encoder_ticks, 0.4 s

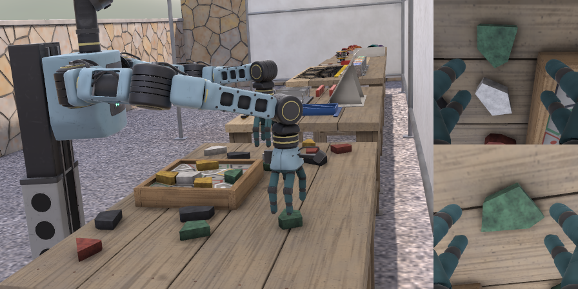R joints 93 44 -110 67 -81 74 -45, 573 -328 54, 0 0 -100, -40 -92 0, 84, tips 19 -50 131, 19 50 131, -19 50 131, -19 -50 131. L joints 77 31 -75 78 78 -96 119, 548 158 104, -2 0 -100, -27 -96 1, 77, tips 19 46 131, 19 -47 131, -19 -46 131, -19 47 131. Torso joints 683. Base. Camera 476 -1552 464, -5 98 -21, 100 4 -7
3107,2552,797,2813,1127,2893,1535,84,19,-50,131,19,50,131,-19,50,131,-19,-50,131,2923,2400,1197,2936,2935,953,3407,77,19,46,131,19,-47,131,-19,-46,131,-19,47,131,683,0,0,2048

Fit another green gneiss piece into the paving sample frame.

3107,2553,797,2813,1127,2893,1534,85,19,-50,131,19,50,131,-19,51,131,-19,-51,131,2875,2380,1180,2869,2889,1022,3387,77,19,47,131,19,-47,131,-19,-46,131,-19,46,132,683,0,0,2048
